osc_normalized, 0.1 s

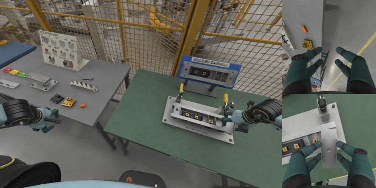R 442 -412 964, 25 -11 -96, -43 -90 -1, 34, tips 19 -25 130, 19 25 130, -19 25 131, -19 -25 130. L 302 500 990, 27 30 -91, -96 4 -27, 32, tips 19 24 131, 19 -24 131, -19 -24 131, -19 24 131. Base. Camera 127 12 1506, 62 10 -77, 15 -99 0

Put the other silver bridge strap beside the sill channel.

[0.025, -0.019, -0.046, -0.004, 0.007, 0.069, 0.67, 0.000, 0.000, 0.000, 0.000, 0.000, 0.000, 0.000, 0.000, 0.000, 0.000, 0.000, 0.000, 0.000, 0.000, 0.000, 0.000, 0.000, 0.000, 0.42, 0.000, 0.000, 0.000, 0.000, 0.000, 0.000, 0.000, 0.000, 0.000, 0.000, 0.000, 0.000, 0.000, 0.000, 0.000]
